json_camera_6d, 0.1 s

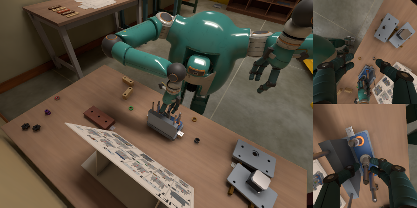R 58 38 737, -6 65 76, 76 -46 46, 23, tips 0 -20 145, 12 20 146, -12 20 147. L 370 -77 557, -6 65 76, -14 75 -65, 50, tips 0 34 146, 12 -33 147, -12 -33 146. Base. Camera 682, 6 -65 -75
{"right": {"position": [0.058, 0.038, 0.737], "rotation": [-0.653, -0.600, 0.463, 0.755, -0.464, 0.463], "gripper": 0.023, "thumb": [0.000, -0.020, 0.145], "index": [0.012, 0.020, 0.146], "middle": [-0.012, 0.020, 0.147]}, "left": {"position": [0.370, -0.077, 0.557], "rotation": [0.989, 0.141, -0.046, -0.137, 0.747, -0.651], "gripper": 0.050, "thumb": [0.000, 0.034, 0.146], "index": [0.012, -0.033, 0.147], "middle": [-0.012, -0.033, 0.146]}, "base": [0.000, 0.000, 0.000]}

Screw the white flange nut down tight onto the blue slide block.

{"right": {"position": [0.059, 0.038, 0.736], "rotation": [-0.903, -0.358, 0.235, 0.424, -0.666, 0.614], "gripper": 0.023, "thumb": [0.000, -0.021, 0.145], "index": [0.012, 0.020, 0.146], "middle": [-0.012, 0.020, 0.147]}, "left": {"position": [0.370, -0.077, 0.557], "rotation": [0.989, 0.140, -0.046, -0.137, 0.748, -0.650], "gripper": 0.050, "thumb": [0.000, 0.033, 0.145], "index": [0.012, -0.033, 0.147], "middle": [-0.012, -0.032, 0.146]}, "base": [0.000, 0.000, 0.000]}
